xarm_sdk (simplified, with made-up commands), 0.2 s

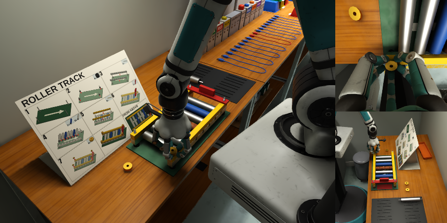R 352 150 82, 0 0 -100, -68 -73 0, 29, tips 0 -22 147, 23 -8 146, 13 18 147, -13 19 146, -22 -7 146. Base. Camera -41 501 662, 60 -50 -63, -65 -76 -1
arm.set_servo_cartesian([351.6, 149.7, 82.1, -179.9, 0.2, -43.1])
arm.set_gripper_position(156)
arm.move_thumb(0.0, -22.0, 146.6)
arm.move_index(23.0, -7.7, 146.2)
arm.move_middle(13.3, 17.9, 146.7)
arm.move_ring(-13.4, 19.1, 146.5)
arm.move_little(-21.9, -7.3, 146.5)
base.move(0.0, 0.0, 0.0)

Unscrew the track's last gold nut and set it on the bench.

arm.set_servo_cartesian([351.5, 149.8, 82.2, -180.0, 0.2, -47.3])
arm.set_gripper_position(126)
arm.move_thumb(0.0, -22.1, 146.7)
arm.move_index(19.0, -6.7, 146.2)
arm.move_middle(11.1, 15.1, 146.6)
arm.move_ring(-11.0, 15.1, 146.5)
arm.move_little(-17.9, -5.3, 146.5)
